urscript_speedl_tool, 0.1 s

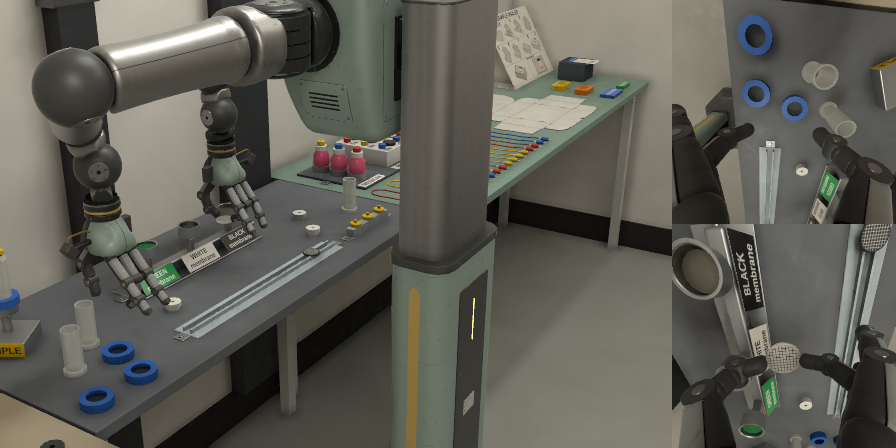R -246 697 1754, 0 100 -1, 84 -1 -55, 33, tips 0 -27 129, 23 84 142, 0 24 131, -23 89 140. L -388 669 1334, 0 100 0, -84 0 54, 66, tips 0 42 141, 23 -103 129, 0 -41 142, -23 -100 131. Base. Camera 806, 0 38 93, 100 1 0

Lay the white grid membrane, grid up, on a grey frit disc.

speedl(in_tool([-0.093, -0.177, -0.034, 0.00, 0.00, 0.00]), a=5) # right
rq_move(219) # right
set_thumb([0.000, 0.000, 0.000]) # right
set_index([0.000, -0.011, 0.005]) # right
set_middle([0.000, 0.000, 0.000]) # right
set_ring([0.000, 0.000, 0.000]) # right
speedl(in_tool([0.000, 0.000, 0.000, 0.00, 0.00, 0.00]), a=5) # left
rq_move(121) # left
set_thumb([0.000, 0.000, 0.000]) # left
set_index([0.000, 0.000, 0.000]) # left
set_middle([0.000, 0.000, 0.000]) # left
set_ring([0.000, 0.000, 0.000]) # left
set_base([0.000, 0.000, 0.00])
